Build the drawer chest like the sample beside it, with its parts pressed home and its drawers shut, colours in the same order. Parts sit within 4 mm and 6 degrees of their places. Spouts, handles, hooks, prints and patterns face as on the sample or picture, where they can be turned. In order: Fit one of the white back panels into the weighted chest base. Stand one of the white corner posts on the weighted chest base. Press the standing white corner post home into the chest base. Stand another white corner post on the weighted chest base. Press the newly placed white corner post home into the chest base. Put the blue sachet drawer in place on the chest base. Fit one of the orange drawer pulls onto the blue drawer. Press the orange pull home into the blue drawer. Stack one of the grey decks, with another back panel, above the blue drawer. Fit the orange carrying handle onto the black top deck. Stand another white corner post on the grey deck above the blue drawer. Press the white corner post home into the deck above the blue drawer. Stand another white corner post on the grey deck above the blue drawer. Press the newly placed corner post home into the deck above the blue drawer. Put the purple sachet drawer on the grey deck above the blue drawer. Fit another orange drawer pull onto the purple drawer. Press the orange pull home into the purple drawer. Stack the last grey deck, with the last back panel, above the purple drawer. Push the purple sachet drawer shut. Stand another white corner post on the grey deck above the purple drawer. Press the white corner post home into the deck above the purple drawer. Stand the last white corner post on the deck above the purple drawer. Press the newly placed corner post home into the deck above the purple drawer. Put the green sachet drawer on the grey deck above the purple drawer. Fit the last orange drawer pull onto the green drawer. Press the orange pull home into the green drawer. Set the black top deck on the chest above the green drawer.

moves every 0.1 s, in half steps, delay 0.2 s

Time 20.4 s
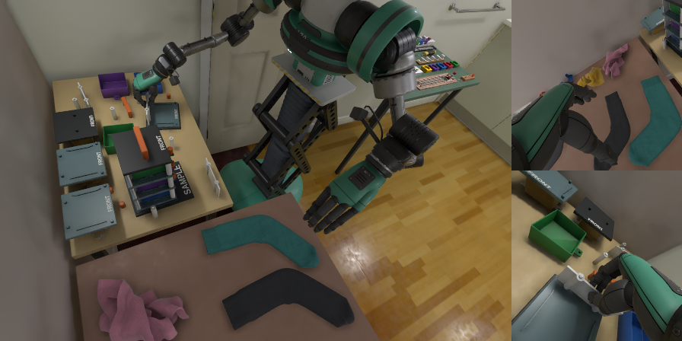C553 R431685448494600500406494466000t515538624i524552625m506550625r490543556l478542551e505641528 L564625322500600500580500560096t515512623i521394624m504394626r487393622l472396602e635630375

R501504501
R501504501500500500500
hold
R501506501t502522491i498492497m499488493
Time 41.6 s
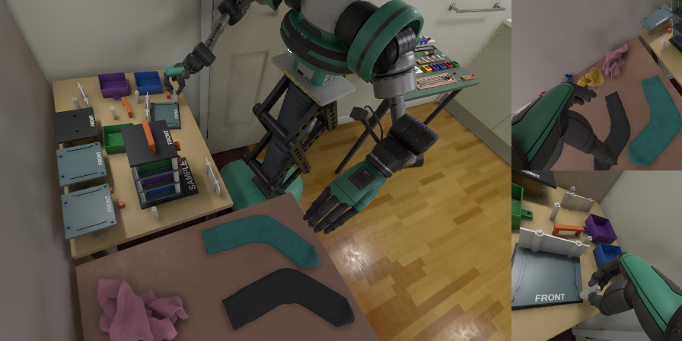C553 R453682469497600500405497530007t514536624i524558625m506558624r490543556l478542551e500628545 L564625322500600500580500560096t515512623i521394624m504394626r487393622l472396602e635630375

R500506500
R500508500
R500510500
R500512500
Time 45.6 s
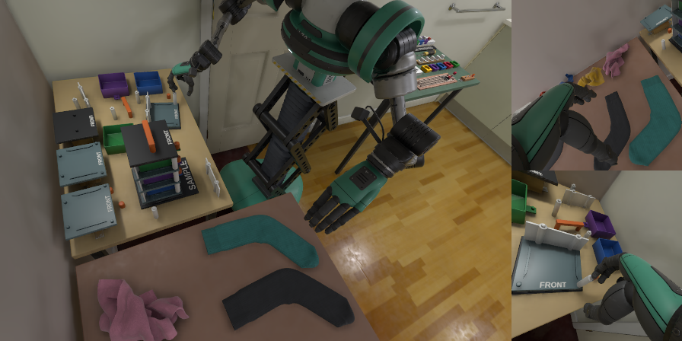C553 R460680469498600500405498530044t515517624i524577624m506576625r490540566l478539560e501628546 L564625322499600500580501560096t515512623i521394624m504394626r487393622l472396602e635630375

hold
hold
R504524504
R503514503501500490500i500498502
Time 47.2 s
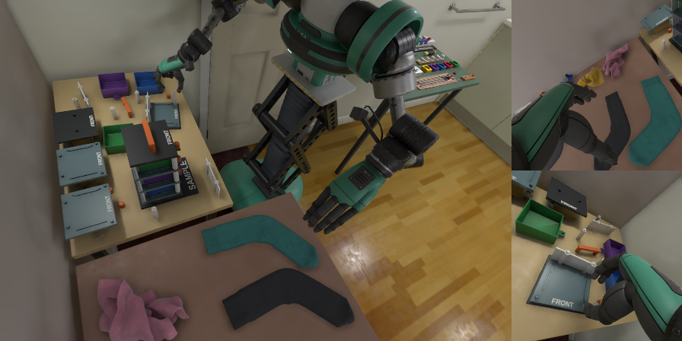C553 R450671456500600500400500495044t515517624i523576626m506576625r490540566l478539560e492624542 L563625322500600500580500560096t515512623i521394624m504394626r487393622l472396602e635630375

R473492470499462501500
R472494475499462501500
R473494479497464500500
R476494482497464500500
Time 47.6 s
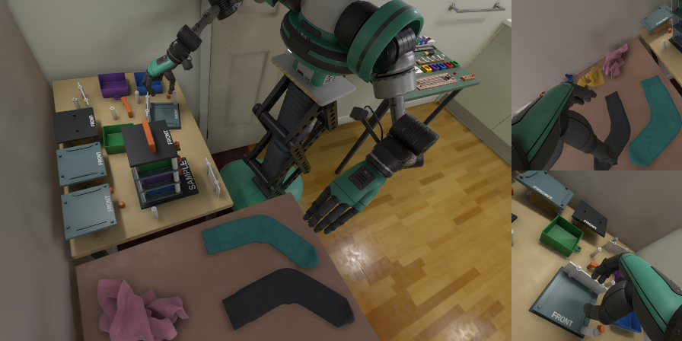C553 R443669449500600500406500467044t515517624i523576626m506576625r490540566l478539560e489622541 L564625322500600500580500560096t515512623i521394624m504394626r487393622l472396602e635630375

R477494483499464501500
R477494486499464501500
R479496490500464500500
R480494492500464500500
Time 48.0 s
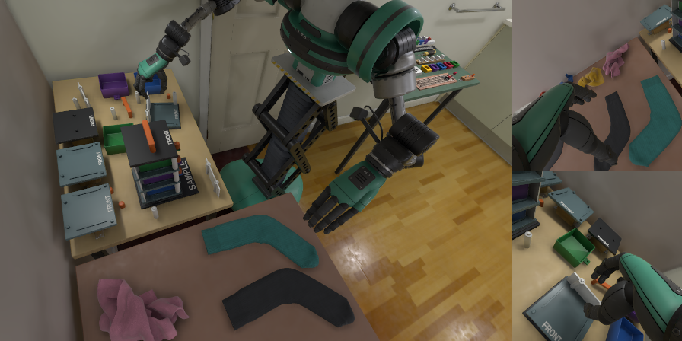C553 R438668445499600499418499443044t515517624i523576626m506576625r490540566l478539560e487619541 L564625322500600500580500560096t515512623i521394624m504394626r487393622l472396602e635630375

R480494494499464501500
R479494496499464501500
R479496499499464499500
R482498501499464499500
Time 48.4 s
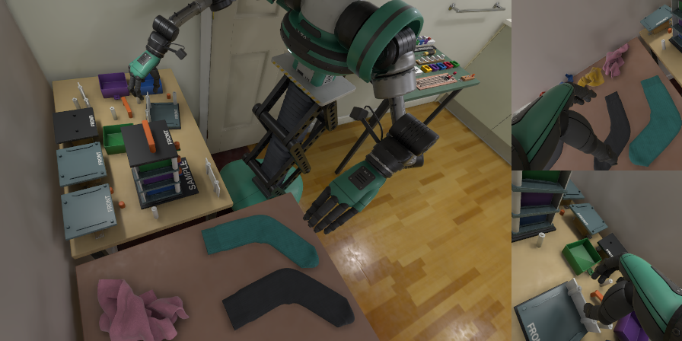C553 R434667443499600499436498423044t515517624i523576626m506576625r490540566l478539560e484615540 L564625322500600500580500560096t515512623i521394624m504394626r487393622l472396602e635630375

R480498506499464501500
R479498510499464501500
R479500513500462500500
R479502516500462500500
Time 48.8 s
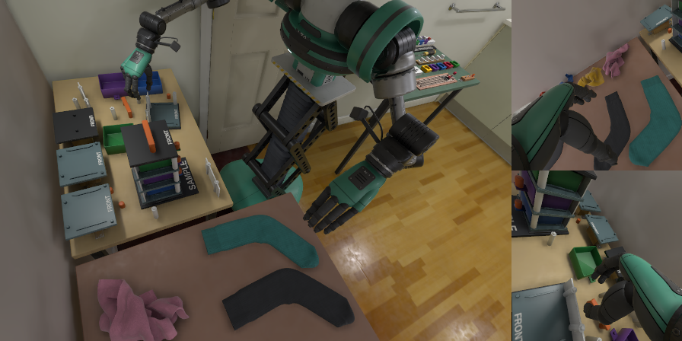C553 R429666444500600498459498409044t515517624i523576626m506576625r490540566l478539560e482613539 L564625322500600500580500560096t515512623i521394624m504394626r487393622l472396602e635630375

R477504523499464501500
R476506530499464501500
R476508538500462500500
R477512545500462500500
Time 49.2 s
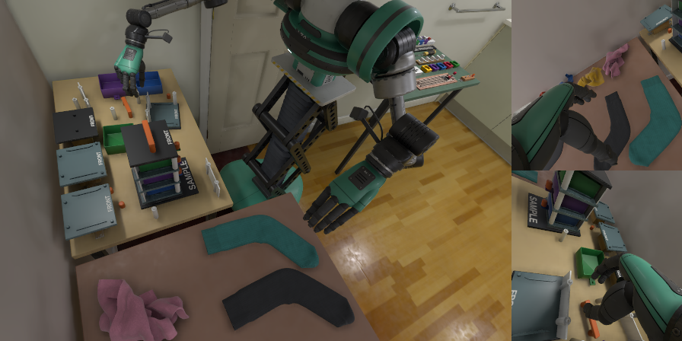C553 R425667448500600497485497401044t515517624i523576626m506576625r490540566l478539560e480614536 L564625322500600500580500560096t515512623i521394624m504394626r487393622l472396602e635630375

R475516554500464500500
R475522562500464500500
R477532559500466500500
R480542551500472500500
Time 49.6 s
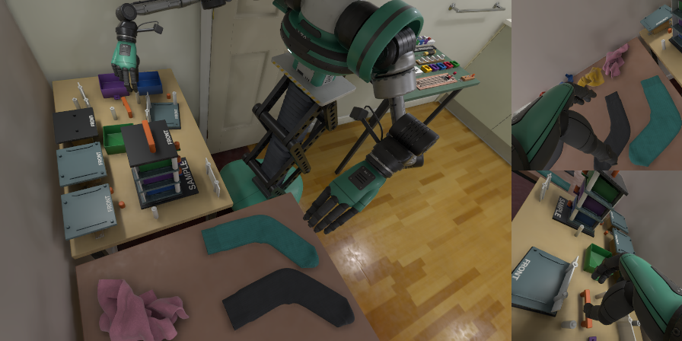C553 R419670458501600496512496401044t515517624i523576626m506576625r490540566l478539560e479614532 L564625322500600500580500560096t515512623i521394624m504394626r487393622l472396602e635630375

R487546530501484501500
R496542510501494501500
R500526500
hold
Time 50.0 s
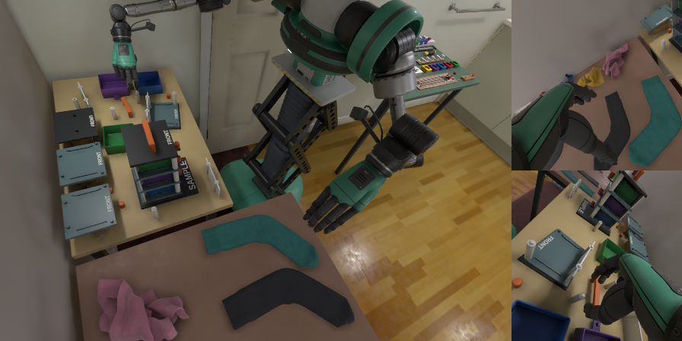C553 R416679467502600496529496404044t515517624i523576626m506576625r490540566l478539560e478616526 L563625322500600500580500560096t515512623i521394624m504394626r487393622l472396602e635630375

hold
hold
R501510501t500505501i500494500m500494500
R503520500t500511501i500488500m500489500
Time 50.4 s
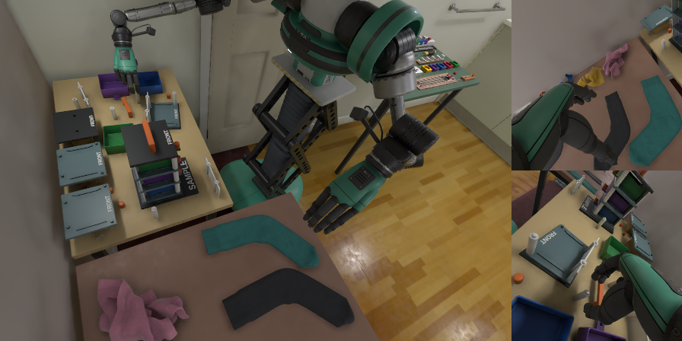C553 R416681467502600496529496404044t515517624i523576626m506576625r490540566l478539560e478616526 L564625322500600500580500560096t515512623i521394624m504394626r487393622l472396602e635630375

R501528499t500512500i500487500m500488500
R500530500t500513500i500487500m500488500
R500526500t500508500i500493500m500495500
R500520500t500504500i500496500m500494500
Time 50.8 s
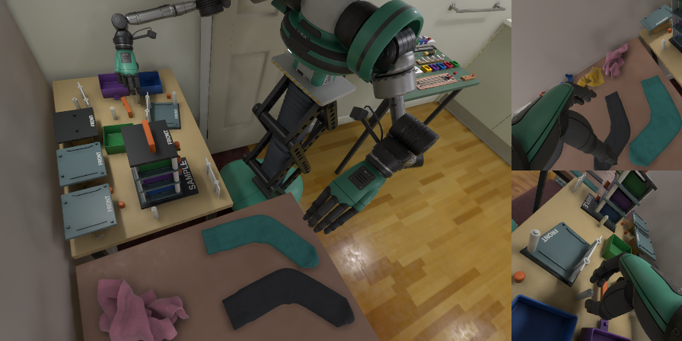C553 R417686467502600496529496404021t515528625i523563626m506565626r490540566l478539560e478617524 L564625322500600500580500560096t515512623i521394624m504394626r487393622l472396602e635630375

R500512500t500502499i500498499m500498499
R500508500t501507497i499494498m500495498r500500498l500500499
Rt501513495i499492497m500494497r500500497l501500497
Rt502515495i499492497m500493497r500500497
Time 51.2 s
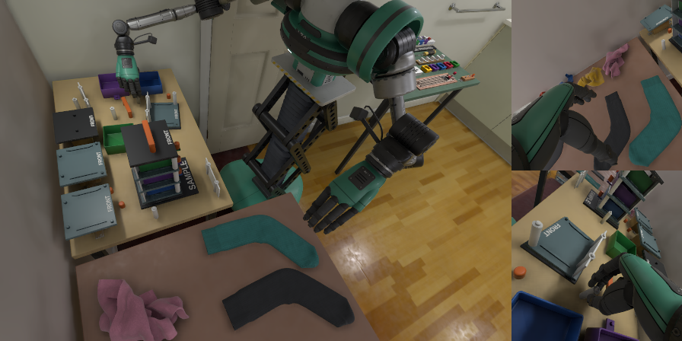C553 R417689466502600496529496404009t515534624i524557625m506559625r490540566l478539560e478618522 L564625322500600500580500560096t515512623i521394624m504394626r487393622l472396602e635630375

Rr500500497l501501497
Rr500500497
Rr500500497l500500498
Rr500500497l500500498
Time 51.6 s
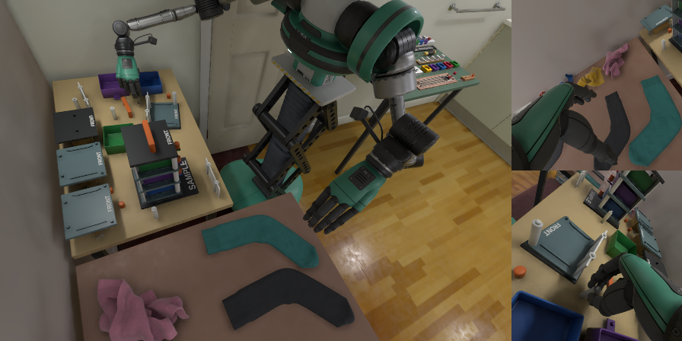C553 R417690466501600496529496404006t515535624i524555625m506558625r490540562l479540556e478618522 L564625322500600500580500560096t515512623i521394624m504394626r487393622l472396602e635630375

hold
Rr500501497l500501498
hold
hold
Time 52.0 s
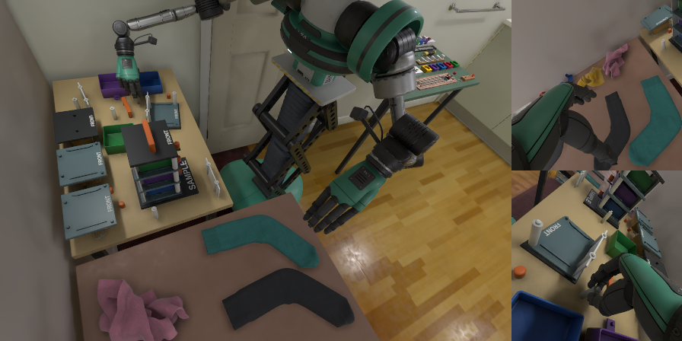C553 R417690466501600496529496404006t515536624i524555625m506558625r490540559l479540554e478618522 L564625322500600500580500560096t515512623i521394624m504394626r487393622l472396602e635630375

R500480500r499501498l500501498
R501454501e497484528
R506428497e497476542
R516414493500496500500e499474544
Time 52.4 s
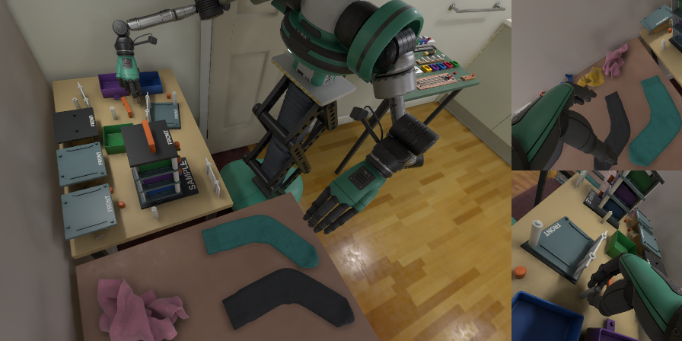C553 R417687466501600496529496404006t515535624i524555625m506558625r490542557l478541552e478617525 L563625322500600500580500560096t515512623i521394624m504394626r487393622l472396602e635630375

R540416483500488500500t501511497i498494499m499494498r500501500e503476545
R561424473499482501500t501513496i498494498
R581452462499476499500t501514495i498493497m500493497
R592478453499470499500t501513496i499493497m500494497
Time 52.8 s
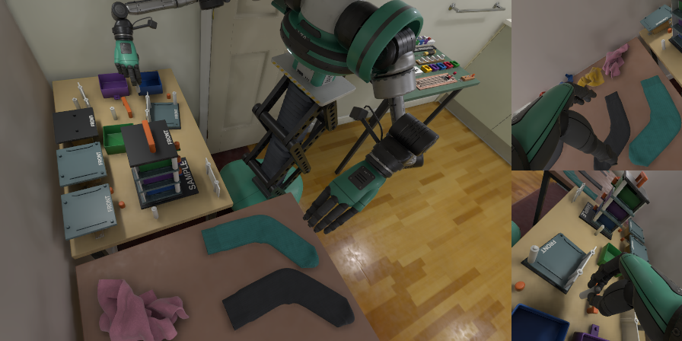C553 R422670464501600496534496406006t515535624i524556625m506558625r490542556l478542551e479612535 L564625322500600500580500560096t515512623i521394624m504394626r487393622l472396602e635630375

R595504448499466499500t501511496i499494498
R592520445499466499500
R586532442501470499500
R581536439501476499500
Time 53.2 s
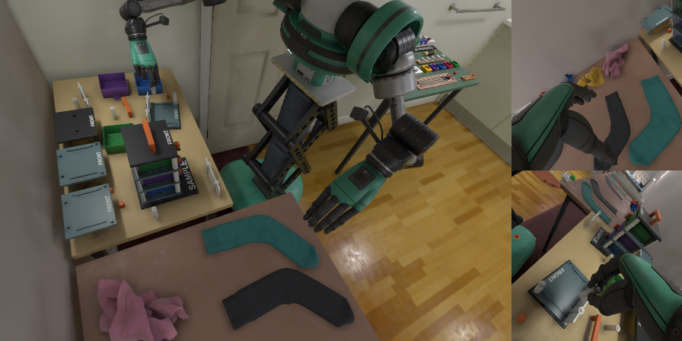C553 R441666454501600496554496416006t515535624i524555625m506558625r490543556l478542551e480614535 L564625322500600500580500560096t515512623i521394624m504394626r487393622l472396602e635630375

R565542446499484499500t501513496
R547548456499490499500i498493498
R525548475i498493497
R510544490500498500500
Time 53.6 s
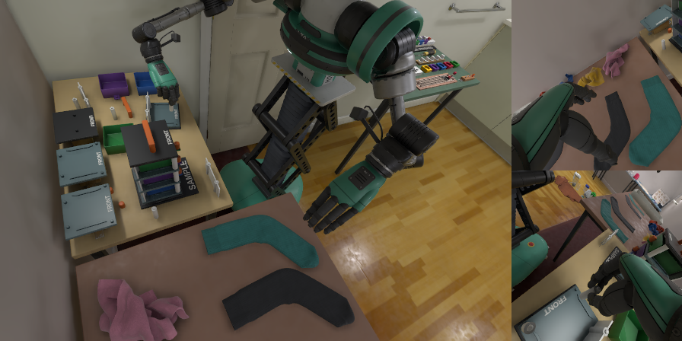C553 R457675442503600496567496426006t515535624i524555625m506558625r490543556l478542551e482621529 L564625322500600500580500560096t515512623i521394624m504394626r487393622l472396602e635630375

R501526499t500510497i499495498m500495498
Rt500508498i499496499m500497499
hold
hold
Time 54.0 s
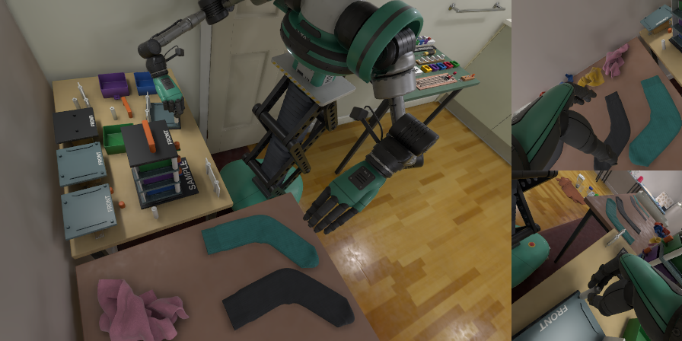C553 R459682440503600497568496427006t515535624i523555625m506558625r490543556l478542551e483623526 L563625322500600500580500560096t515512623i521394624m504394626r487393622l472396602e635630375

R500500503t500507498
R500502503500498497500t500506498i500496498
R501504501i500497499m500497499
R500506500t500505499r500500501l500500501
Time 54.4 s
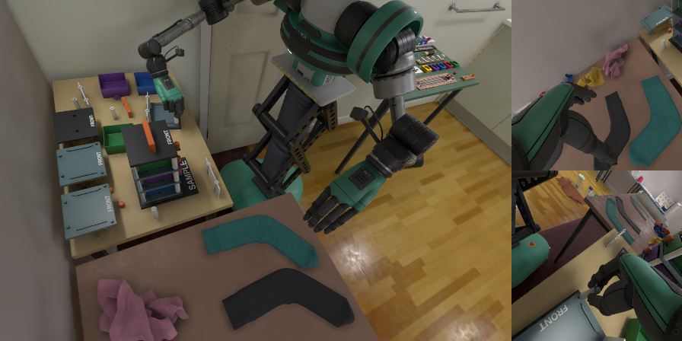C553 R459682440503600497568496427007t515535624i523555626m506558625r490543556l478542551e483623526 L564625322500600500580500560096t515512623i521394624m504394626r487393622l472396602e635630375

R500510500t501506498
R500510500
R500512500
R500514500l501500500
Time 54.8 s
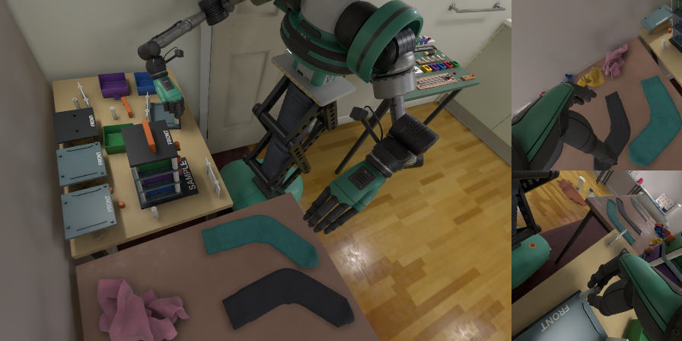C553 R460684440504600497568495427007t515535624i524555625m506558625r490542557l478542552e483624526 L564625322500600500580500560096t515512623i521394624m504394626r487393622l472396602e635630375

Rt500507498i499496498m500496498
Rt500508498r500500499
Rt501511497i498495498m500495498l500500499
Rt501513496i498494498m500494497r500501499
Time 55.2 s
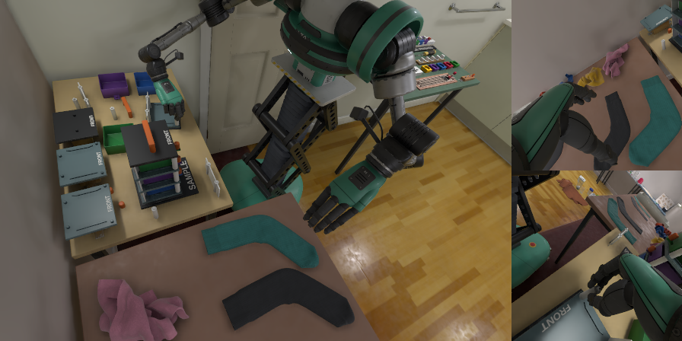C553 R459685440504600496568495427006t515535624i524555625m506558625r490542557l478542552e483624525 L564625322500600500580500560096t515512623i521394624m504394626r487393622l472396602e635630375

Rt501510497i499495498m500495498
R501500501t500503499i500498499m500498499r500500501
R500498500t500499500i500501500m500501500r500499501l500500501
Rt500498500i500502500m500501500
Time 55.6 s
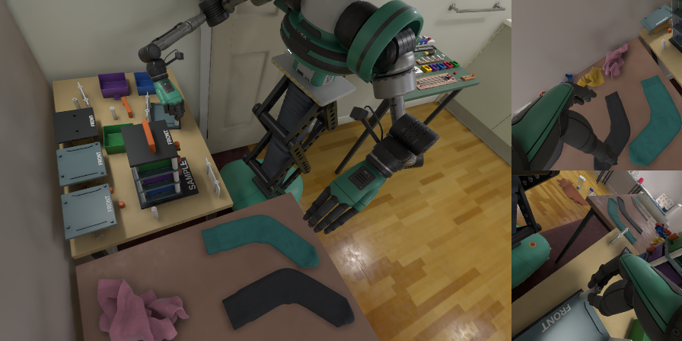C553 R459685440504600496568495427006t515535624i524555625m506558625r490543556l478542551e483624525 L564625322500600500580500560096t515512623i521394624m504394626r487393622l472396602e635630375

Rt500498500i500502500m500502500
Rt500498500i500502500m500502500
Rt500494500i500507500m500506500r500500501l501500501
Rt500489500i500514500m500511500r500499504l500500503
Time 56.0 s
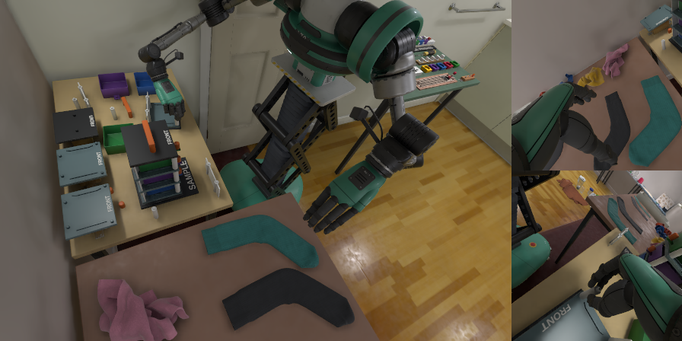C553 R459685440504600497568495427011t515533624i524557625m506560625r490542557l478542552e483624525 L564625322500600500580500560096t515512623i521394624m504394626r487393622l472396602e635630375

R500494500t500486500i500517500m500514500l501498505
R500480500t500490500l500499503
R497466503r500500502e492482511
R487464507501500501500r500500502l500500502
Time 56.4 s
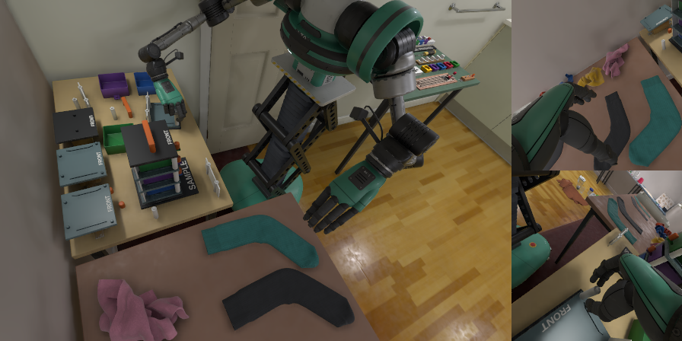C553 R459684440504600497568495427037t514520624i524573625m506573625r490541561l478540556e483623526 L564625322500600500580500560096t515512623i521394624m504394626r487393622l472396602e635630375

R475472514503500503500
R469482514504500504500r500500502
R472492514504500504500r500500502l501500501
R483498509r500500502
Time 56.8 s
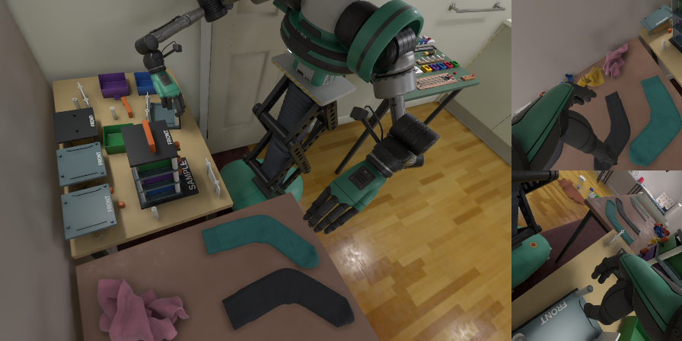C553 R456678442502600498569497427044t514517624i524576625m506576625r490541563l478540558e481620527 L564625322500600500580500560096t515512623i521394624m504394626r487393622l472396602e635630375

hold
Rr500499501l500499501
Rr500499501
hold
